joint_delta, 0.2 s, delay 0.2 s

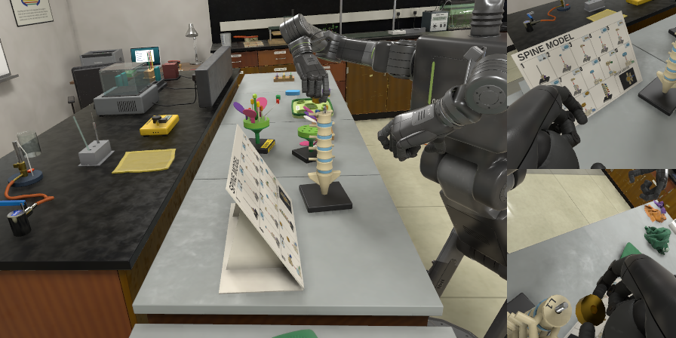R joints 98 88 -78 123 129 -81 -45, 278 -283 323, 0 0 -100, 9 100 0, 17, tips 17 24 107, 17 68 108, 7 45 63, -10 42 56, -22 42 50. L joints 93 69 -81 123 118 -57 16, 330 135 320, -36 -36 -86, -71 71 0, 31, tips 16 -15 107, 16 -78 108, 6 -44 74, -10 -40 66, -21 -39 59. Torso joints 387. Base. Camera 914 698 638, -36 -84 -40, -90 42 -7

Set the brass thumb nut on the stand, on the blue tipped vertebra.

R492535502544502513502485t501507497i501492497m500500500r500499501l500500500 L500500500499500500500501t500500500i500500500m500500500r500500500l501500499 B500500500
